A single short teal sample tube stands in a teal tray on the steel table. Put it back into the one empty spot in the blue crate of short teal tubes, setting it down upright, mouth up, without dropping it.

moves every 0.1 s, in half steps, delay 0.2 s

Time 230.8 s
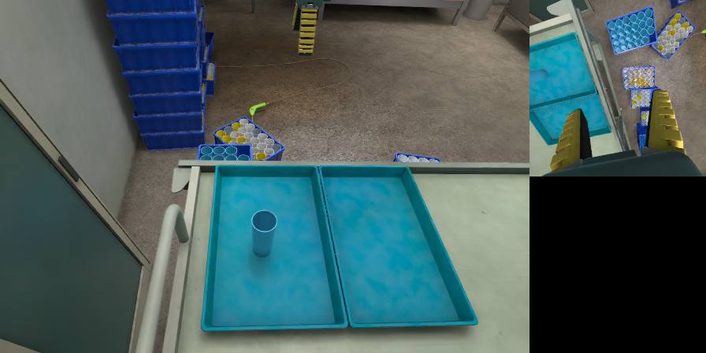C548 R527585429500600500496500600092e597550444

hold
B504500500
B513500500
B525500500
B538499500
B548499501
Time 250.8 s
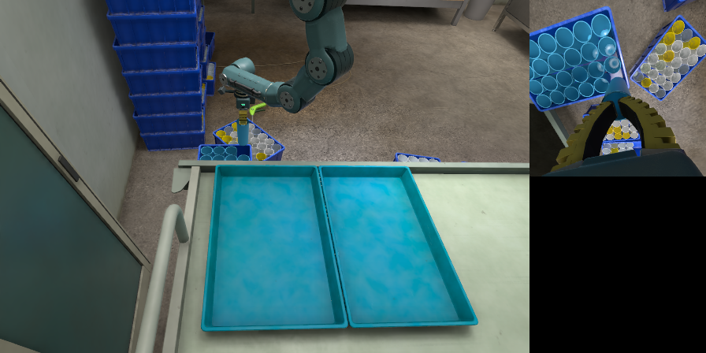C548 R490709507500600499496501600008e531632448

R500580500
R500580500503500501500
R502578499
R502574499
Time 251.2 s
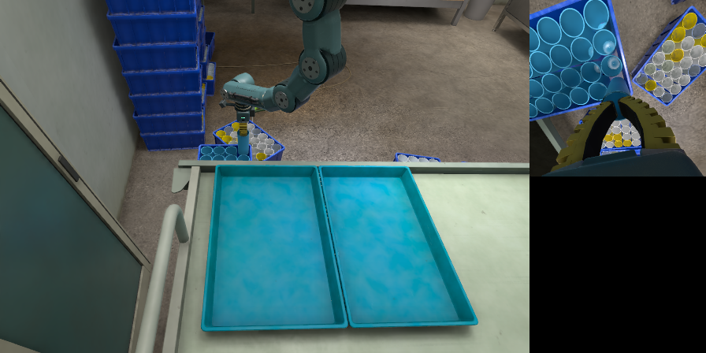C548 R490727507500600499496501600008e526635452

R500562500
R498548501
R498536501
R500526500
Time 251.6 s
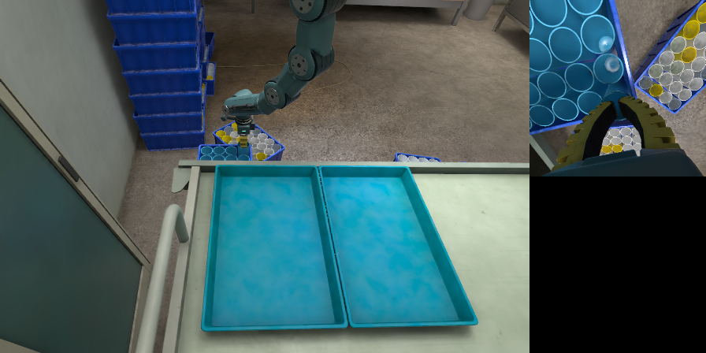C548 R490742507500600500496500600008e519636459

R501518502
R500512500
hold
hold
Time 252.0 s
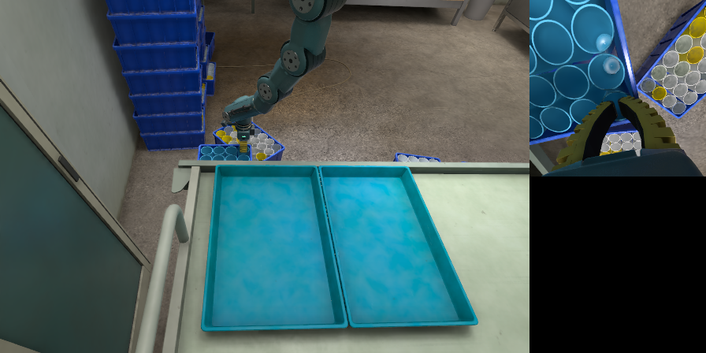C548 R490748507500600500496500600008e515635462

hold
R501504502
R501506502
hold
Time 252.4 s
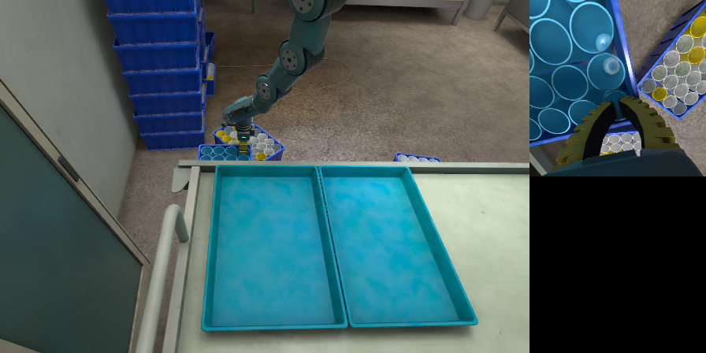C548 R490748507500600500496500600008e515635462

hold
R501504497502500499494
R502504499502500499494
R502504499500500500494
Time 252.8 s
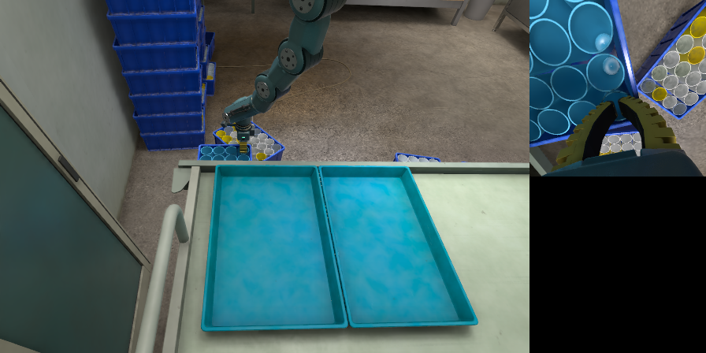C548 R490748507500600500496500600009e515635463

hold
hold
R501494497
R500484500
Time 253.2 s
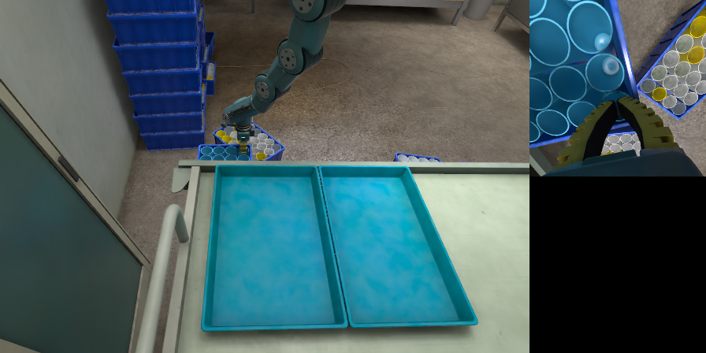C548 R490749507500600500496500600002e514635463

R502474499500500500495
R500464500
R499464498
R499470498
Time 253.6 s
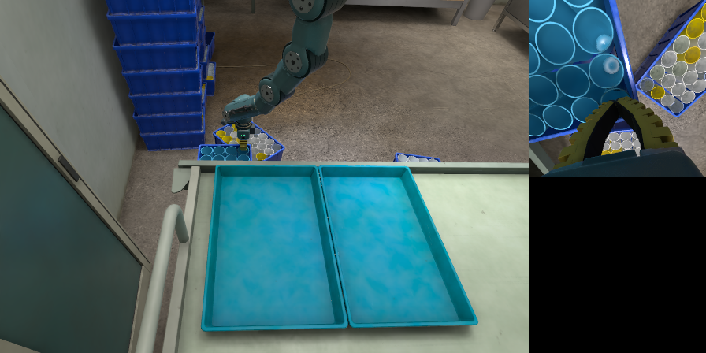C548 R490743507500600501496499600000e519636458

R500480500
R501490502
hold
R500500500
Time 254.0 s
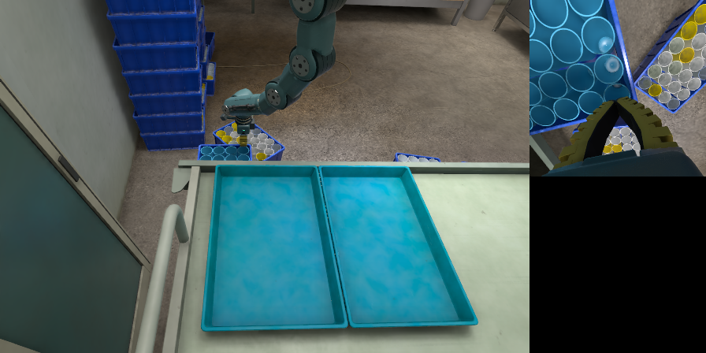C548 R490738507500600501496499600000e522636456

hold
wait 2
R500480500500500500540
R500460500500500500540
R501446497500500500540
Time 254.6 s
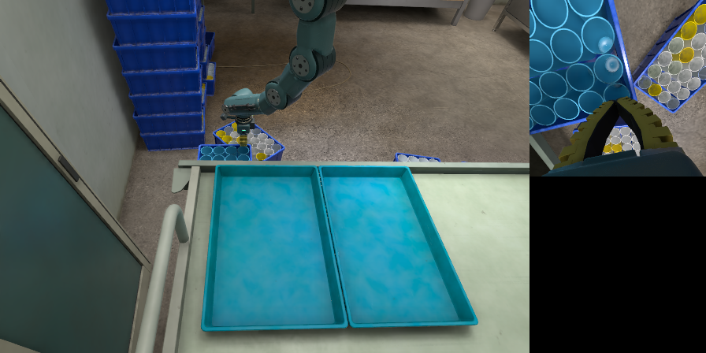C548 R490738507500600500496500600000e522636456

R500444500500500500540
R498452501500500500540
R500468500500500500532
R500484500
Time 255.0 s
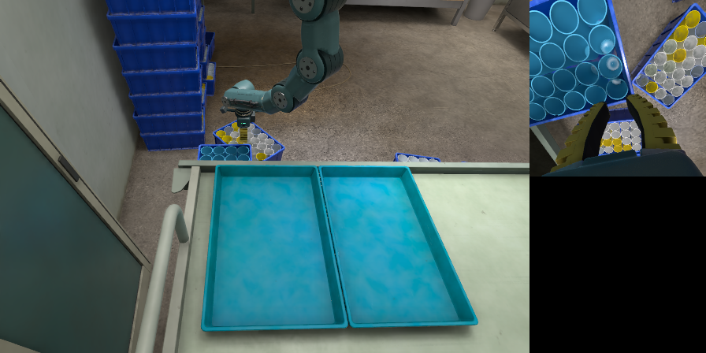C548 R490726507500600501496499600045e528635450

hold
hold
hold
hold
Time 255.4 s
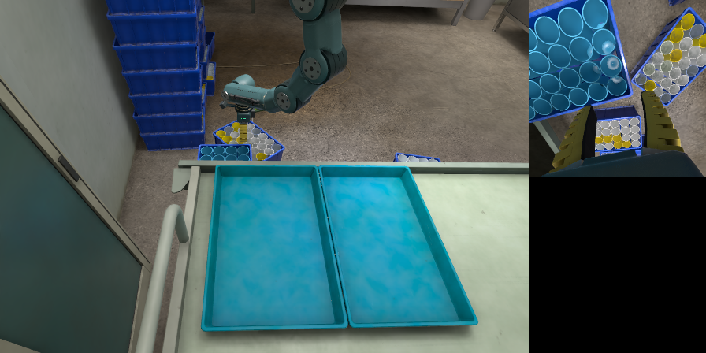C548 R490723507500600501496499600071e529634450

hold
hold
hold
hold
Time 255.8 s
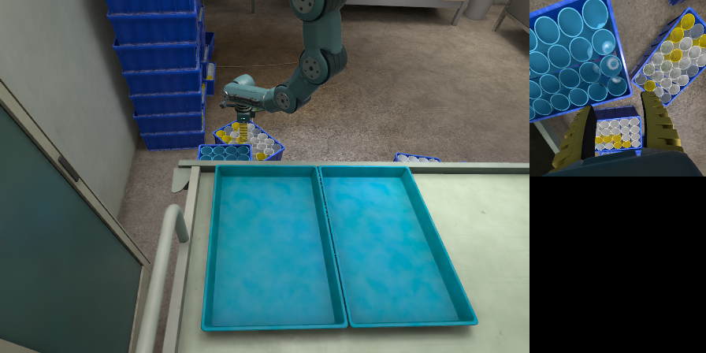C548 R490723507500600501496499600071e529634450

hold
hold
hold
hold
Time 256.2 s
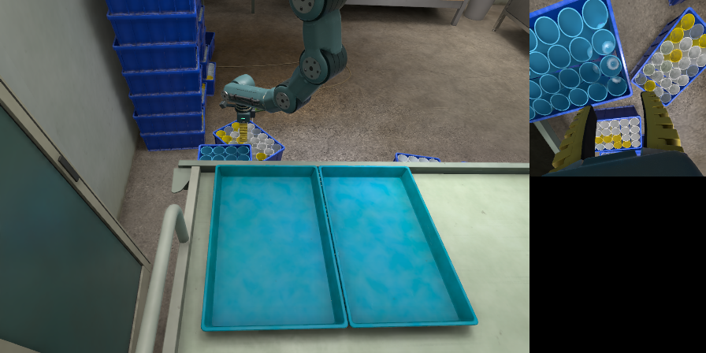C548 R490723507500600501496499600071e529634450

done
